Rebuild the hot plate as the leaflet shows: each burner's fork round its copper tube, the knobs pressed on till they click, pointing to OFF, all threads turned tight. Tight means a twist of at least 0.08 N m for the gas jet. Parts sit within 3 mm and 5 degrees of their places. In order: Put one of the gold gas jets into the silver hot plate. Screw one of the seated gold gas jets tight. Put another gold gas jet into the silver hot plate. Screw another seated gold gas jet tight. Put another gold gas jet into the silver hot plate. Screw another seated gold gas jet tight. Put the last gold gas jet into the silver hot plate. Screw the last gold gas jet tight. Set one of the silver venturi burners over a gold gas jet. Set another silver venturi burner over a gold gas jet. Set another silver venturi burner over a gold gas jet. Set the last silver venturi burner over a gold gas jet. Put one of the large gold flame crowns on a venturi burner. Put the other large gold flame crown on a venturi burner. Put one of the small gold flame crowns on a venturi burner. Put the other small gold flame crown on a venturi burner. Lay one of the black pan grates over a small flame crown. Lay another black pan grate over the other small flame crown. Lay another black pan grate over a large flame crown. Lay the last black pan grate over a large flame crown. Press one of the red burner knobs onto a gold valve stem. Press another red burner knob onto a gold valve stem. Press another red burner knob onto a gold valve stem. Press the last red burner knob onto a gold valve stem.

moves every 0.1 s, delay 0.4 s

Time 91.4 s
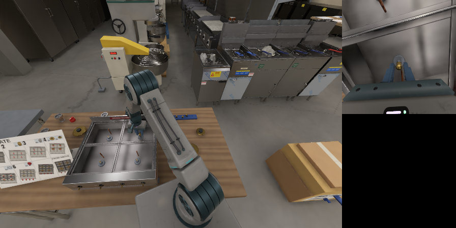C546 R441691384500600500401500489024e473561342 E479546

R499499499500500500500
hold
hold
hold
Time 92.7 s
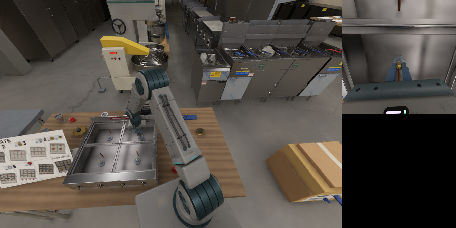C546 R441691384500600500400500507014e477562344 E479546

R500501500499561499500
R499501500499561499500
R499501500499562499500e478505484
R499501501500562499500
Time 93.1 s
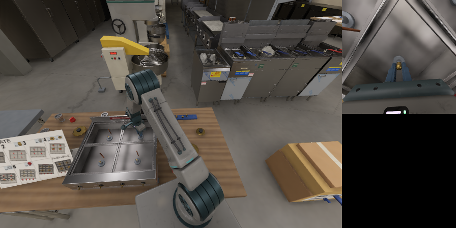C546 R441691384500600500441500581014e469561339 E479546

R499501501500562499500
R499501501500562500500
R499501501500562500500
R499501501499561500500e479510485
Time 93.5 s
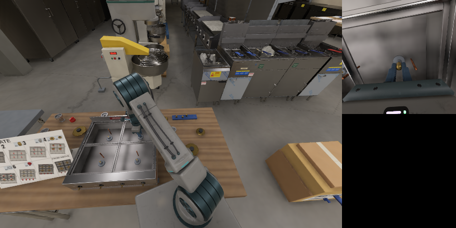C546 R441691384500600499523501597014e460563333 E479546

R499501501499561500500
R499501502499562499500
R500501502500562499500
R500501502500562499500
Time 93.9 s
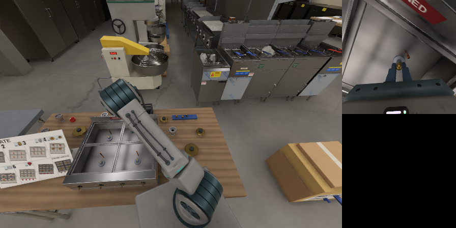C546 R441691383500600500589500546014e453565327 E479546

R500501502500562499500e483514485
R500501502500562499500
R500501501500562499500
R500501501500562499500e485515487
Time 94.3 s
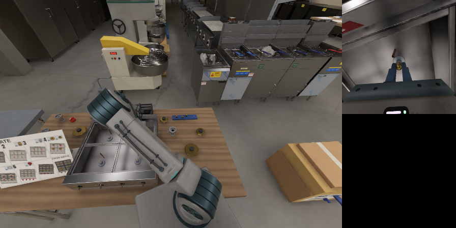C546 R441691384500600499593500463014e446570322 E479546

R500501501500562499500
R501501501499562499500e486518489
R501501501499562499500
R501501501499561499500
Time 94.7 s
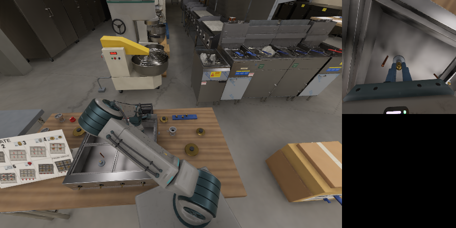C546 R441691384500600500532500405014e440575316 E479546

R501501500499561499500e490515491
R501501500499562499500e488520489
R500501500499562499500e488522489
R500501500499558499500
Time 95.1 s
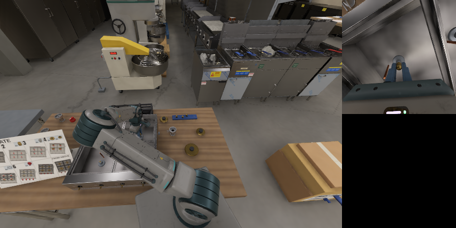C546 R441691384500600500449500414014e435581312 E479546

R500501500499538500500
R500501500500516500500
hold
R499501500
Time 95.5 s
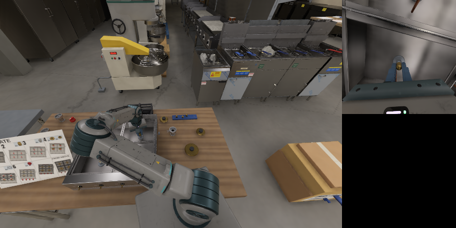C546 R441691384500600500402500482014e431588308 E479546

hold
R499501500500499500510
hold
hold
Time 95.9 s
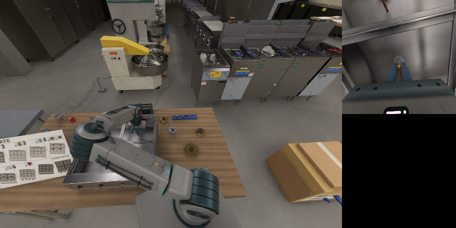C546 R441691384500600500400500506014e431589308 E479546

hold
R502500500500487500500
R501500500500464500500e503495504
R501500500500445501500
R500500500500437501500e506489506
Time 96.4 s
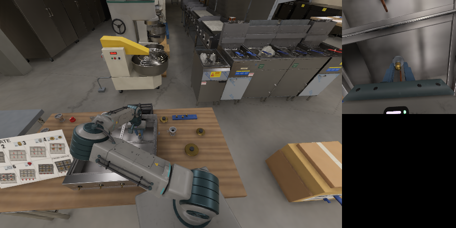C546 R441691384500600500400500506024e431589308 E479546

R500500500501436501500
R500500500501437500500
R500499500501437500500
R500499500501437501500e510486509
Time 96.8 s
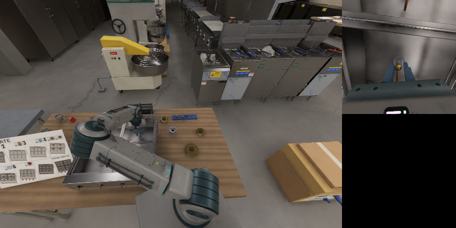C546 R441691384500600499411500455024e433585310 E479546

R501499500500436501500
R501500500500436500500
R500500500501437500500
R500500500501437501500e513486511
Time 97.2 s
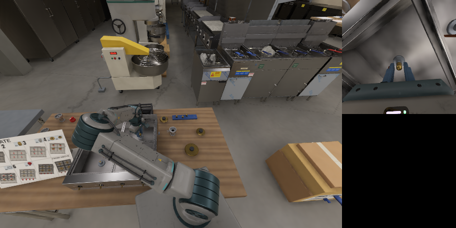C546 R441691384500600500478500402024e436580313 E479546

R500499500500437501500
R501499500500437500500
R500499500501437500500
R500500499501436501500e516488513
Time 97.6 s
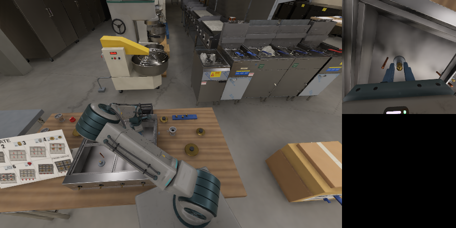C546 R441691384500600500553500415024e440575317 E479546

R500500500500436501500
R500499500500437500500
R500499501501437500500
R500499500501437500500
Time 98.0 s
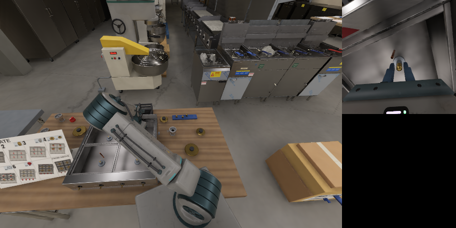C546 R441691384500600500600500497024e448568323 E479546

R501500500500437500500
R500500500500437500500e518494514
R500500500500437501500
R500500500500437501500
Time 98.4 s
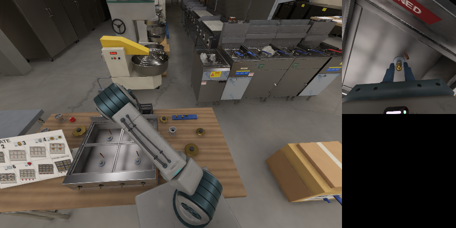C546 R441691384500600500565500576024e456564329 E479546

R501499500500437501500
R501499500501437500500e517497513
R501499500501437500500
R500500500500437501500
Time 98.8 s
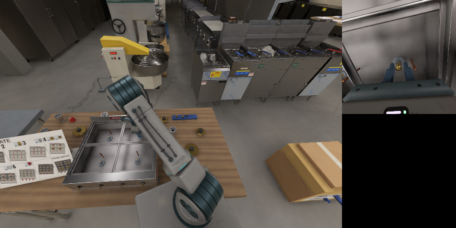C546 R441691384500600500494500600024e461563334 E479546

R500500500500437501500e520501514
R501500500500437501500
R500500499501437500500
R501500500500437500500e531506522
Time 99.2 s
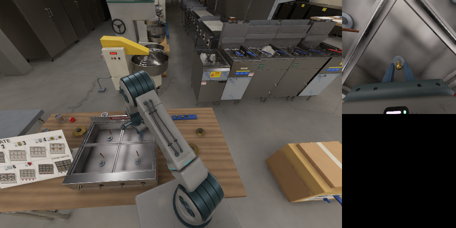C546 R441691384501600500413501550024e472561341 E479546

R501500500500450500500e532508523
R501499502500474501500
R500500500500492501475
hold
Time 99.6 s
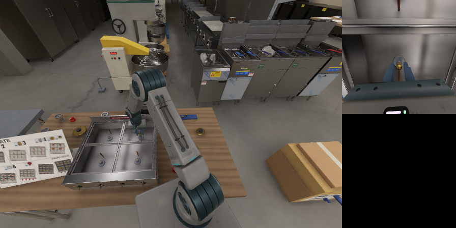C546 R441691384501600500407500464024e481562347 E479546

hold
hold
hold
hold
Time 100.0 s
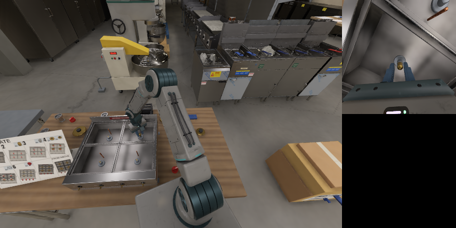C546 R441691384500600500425499434015e487564351 E479546

R501500501500525499500e498500499
R501500501500549499500
R501500501500563499500
R501500501500563499500
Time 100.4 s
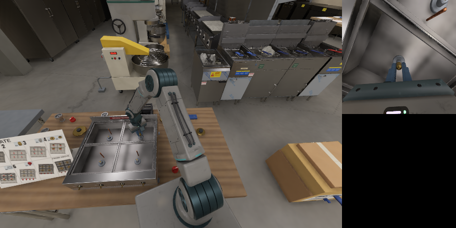C546 R441691384500600499424499434014e486564351 E479546

R501500500500564499500
R501500500500563499500
R500500500499563499500
R500501501499563499500e477499485
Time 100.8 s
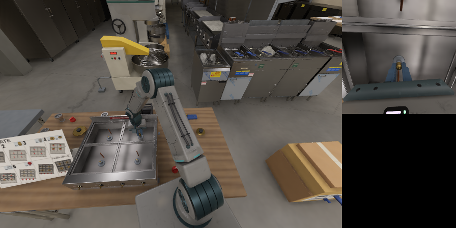C546 R441691384500600500400500504014e482562348 E479546

R500501501499563499500
R500501501500563499500
R500501501500563499500
R499501501500563499500
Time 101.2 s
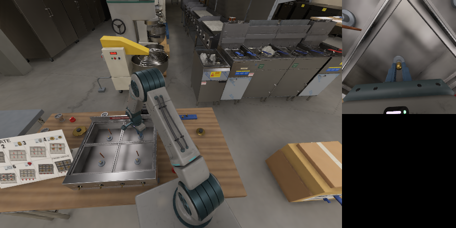C546 R441691384500600499439500579014e474561343 E479546

R499501501499562499500
R499501501499562499500e478506484
R499501501500563500500
R499501501500563500500
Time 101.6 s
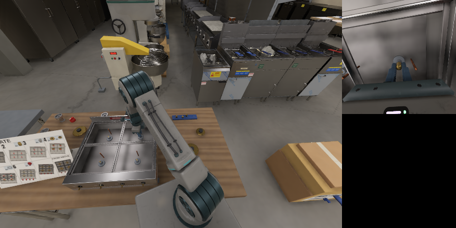C546 R441691384500600500522500598014e466562337 E479546

R499501501500563500500
R499501501500563499500
R499501501499563499500e478512483
R500501502499563500500
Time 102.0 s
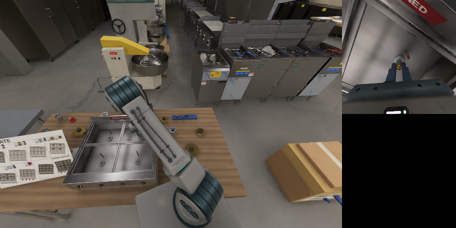C546 R441691384500600499589500546014e458564331 E479546

R500501502500563500500
R500501502500563499500
R500501501500562499500
R500501501500562499500e481516485
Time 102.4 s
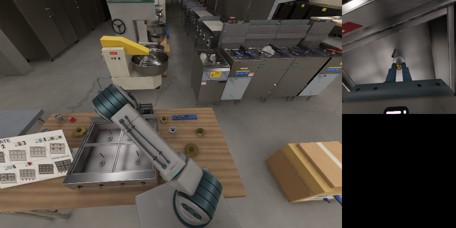C546 R441691384500600499592500461014e450567325 E479546

R500501501499563499500
R500501501499563499500
R500501501500563499500
R500501501500564499500e486517487
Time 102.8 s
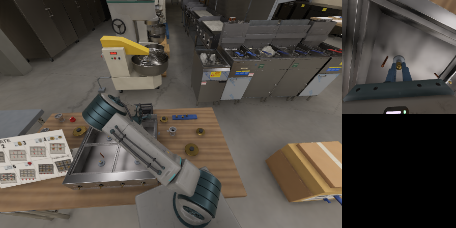C546 R441691384500600500530500404014e443572319 E479546

R500501501500564499500
R501502500499564499500e486520487
R501502499499563500500e486522488
R501502499499559500500
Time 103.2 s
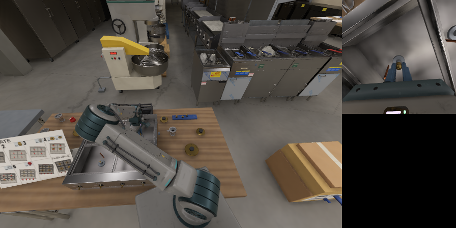C546 R441691384500600500446500416015e438578314 E479546

R500502500500539499500
R500501500500517499500
hold
R499501499
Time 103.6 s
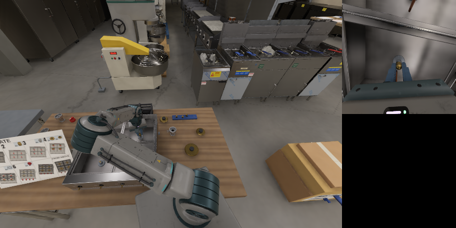C546 R441691384500600500401500486015e433585310 E479546

hold
R499501499499500500513
hold
R500501499500500500500
hold
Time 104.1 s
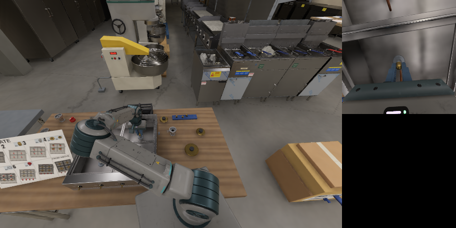C546 R441691384500600500400500501014e432586309 E479546

R501495500
R501487501500498500500
R501478501500491500500
R500472500500479501500e506480495
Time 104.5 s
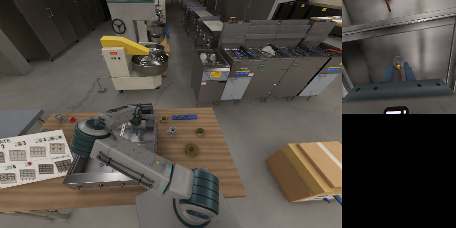C546 R441691384500600500400500501027e432586309 E479546

R500469500500469501500
R500467500500466500500
R500473500500473500500
R500486500500486500500
